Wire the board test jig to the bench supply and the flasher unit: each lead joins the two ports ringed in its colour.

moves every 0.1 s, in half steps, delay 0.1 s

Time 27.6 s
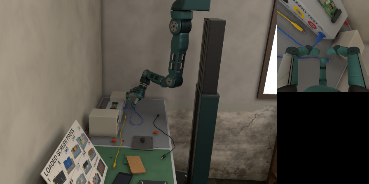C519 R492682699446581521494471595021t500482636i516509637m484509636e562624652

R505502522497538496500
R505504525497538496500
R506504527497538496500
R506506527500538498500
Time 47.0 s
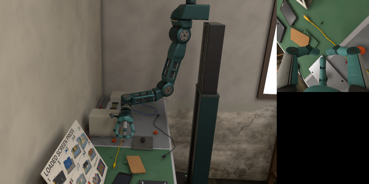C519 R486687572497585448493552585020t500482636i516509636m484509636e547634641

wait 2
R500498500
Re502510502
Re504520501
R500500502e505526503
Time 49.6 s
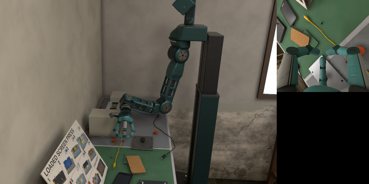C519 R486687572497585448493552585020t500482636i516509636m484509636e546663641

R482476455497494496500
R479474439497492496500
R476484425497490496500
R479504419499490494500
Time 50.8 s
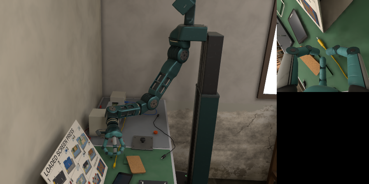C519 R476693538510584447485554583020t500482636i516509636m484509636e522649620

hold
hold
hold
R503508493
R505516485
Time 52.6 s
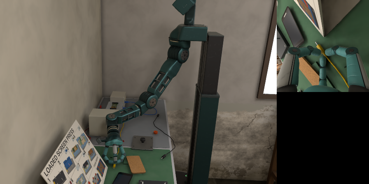C519 R477702532510584447485554583013t500486636i513508636m487508636e520645615

Rt500504500i496498500m504498500
Rt500504500i496498500m504498500
Rt500499500i499500500m501500500
Rt500501499i497498497m504498497
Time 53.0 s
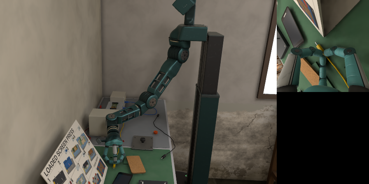C519 R477702532510584447485554583006t500490636i510506637m490506637e520645615

Rt500503497i493496494m507496494
Rt500506496i492495493m508495493
R502502500i491495494m509495493
R500496500t500503499
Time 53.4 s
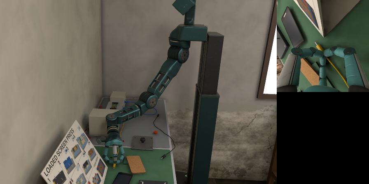C519 R477702532510584447485554583002t500493633i510505636m491505636e520645615

R500488502
R499474504498500500500
R499468506
R499472506t500503499
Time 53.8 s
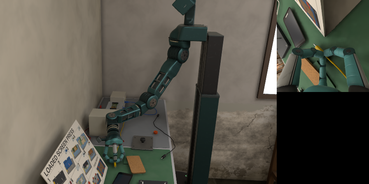C519 R477699533510584447485554583002t500494633i509505636m491505636e521646616

R501480504
R500490500
hold
R500498500
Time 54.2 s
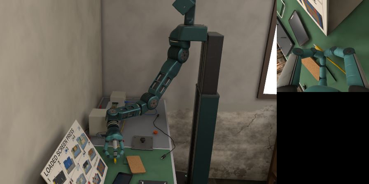C519 R477695533510584447485554583002t500494633i509505636m491505636e522647617

hold
hold
hold
hold
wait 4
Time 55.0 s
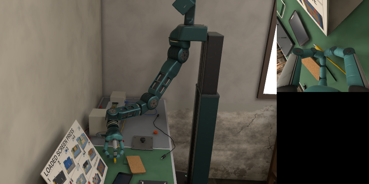C519 R477695533510584447485554583002t500494633i509505636m491505636e522647617

hold
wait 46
R498486502496502501500
R495468507490504500500
R495444515484506501500
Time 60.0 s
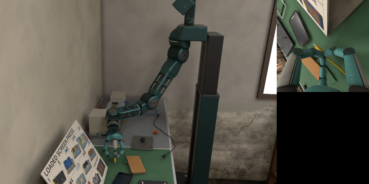C519 R477694534509584446485555582001t500494633i509505637m491505636e522648618

R497422523476506503500
R501408533474506503500
R506404538472504504500
R508402539474504503500
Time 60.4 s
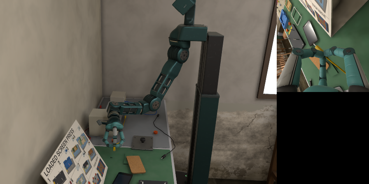C519 R476678538505574433487567573001t500494633i509505637m491505636e527653625

R507404543476504503500
R504406546476504503500
R502406549478506505500
R498408549480506504500
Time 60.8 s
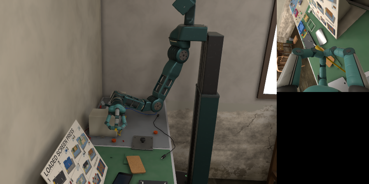C519 R477657547500561421488579560001t500494633i509505637m491505636e531657632

R495410552480506504500
R489412553482506504500
R485414556482506504500
R479414557484508503500
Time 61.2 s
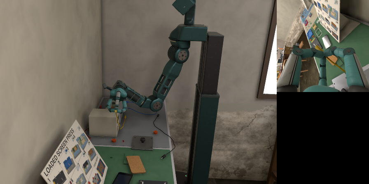C519 R476637558494549413488586550001t500494633i509505637m491505636e530658636

R476416560484508503500
R474418561486508503500
R472422563486508503500
R473422565489510504500
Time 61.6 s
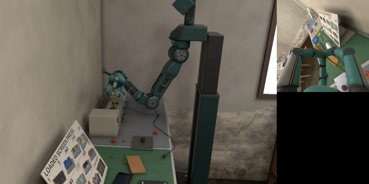C519 R471618571488539409488591540001t500494633i509505637m491505636e525655641

R473424567489510504500
R476424569489508504500
R480424570491508504500
R487424572491508504500
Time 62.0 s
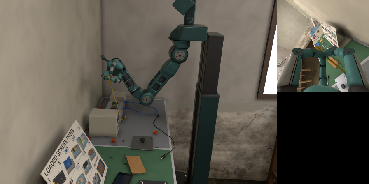C519 R465602585481531407488594533001t500494633i509505637m491505636e517651647

R495426575491508504500
R502428575493508506500
R508426576495508507500
R514428577495506507500
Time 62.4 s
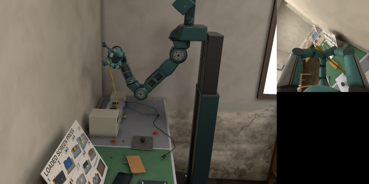C519 R464585601474524406486595528001t500494633i509505637m491505636e509645656

R520430577495506507500
R528434576497506507500
R536436574499506506500
R541440569501506506500
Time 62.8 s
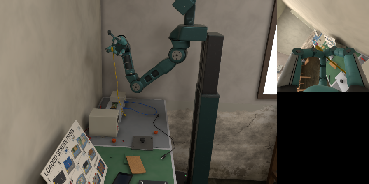C519 R468570618469520407483595527001t500494633i509505637m491505636e504637669

R543448560503504505500
R536462544503502504500
R524476526502502502500
R512488510
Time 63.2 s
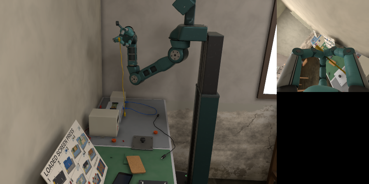C519 R476559631465521409480594529001t500494633i509505637m491505636e503629683

hold
hold
hold
hold
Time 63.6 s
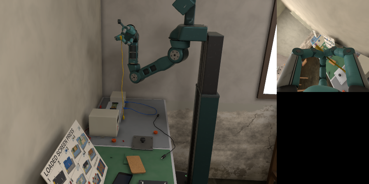C519 R478558632464521409480593530001t500494633i509505637m491505636e503627685

hold
hold
hold
hold
hold
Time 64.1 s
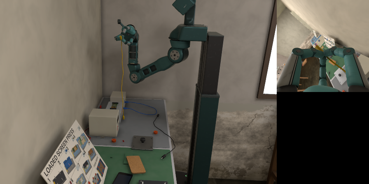C519 R478558632464521409480593530001t500494633i509505637m491505636e503627685

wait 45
B499500500
B491500500
B478500500
B464500500
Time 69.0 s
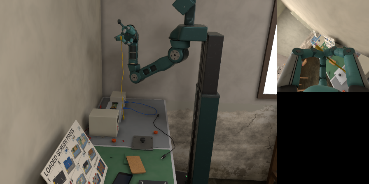C519 R478558632464521409480593530001t500494633i509505637m491505636e504627685

B452500500
B444500500
B439500500
B439500500
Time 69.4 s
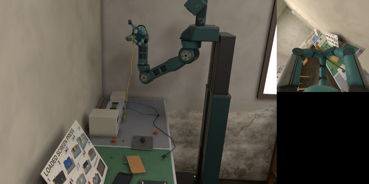C519 R498558631464521409480593530001t500494633i509505637m491505636e523627684

B443500500
B451500500
R496502501 B461500500
B474500500
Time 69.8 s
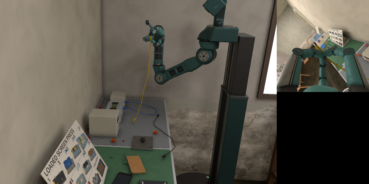C519 R523558629464521409480593530001t500494633i509505637m491505636e548627682

B488500500
hold
hold
hold
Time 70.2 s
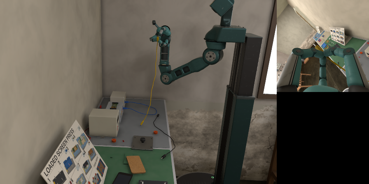C519 R530558629464521409480593530001t500494633i509505637m491505636e555627682

hold
hold
hold
hold
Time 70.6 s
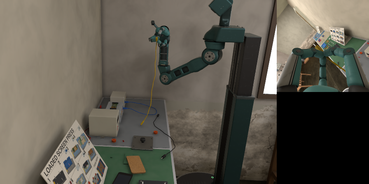C519 R529558629464521409480593530001t500494633i509505637m491505636e555627682

hold
hold
hold
hold
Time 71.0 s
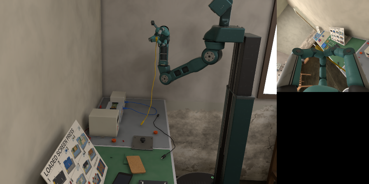C519 R529558629464521409480593530001t500494633i509505637m491505636e555627682

hold
R490502512502504500500
R479506527504510497500
R467512548507516494500
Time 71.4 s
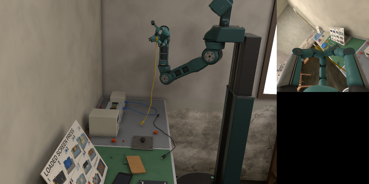C519 R528558630463522410481593530001t500494633i509505637m491505636e555627683

R457516568509522492500
R454520581509528492500
R455524589511530492500
R458530591509528492500
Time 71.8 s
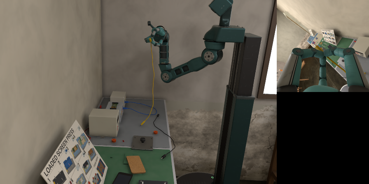C519 R520562643451528417490592537001t500494633i509505637m491505636e558626689

R462534592506528491500
R468542591504528491500
R471548588503528493500
R475556585499530494500
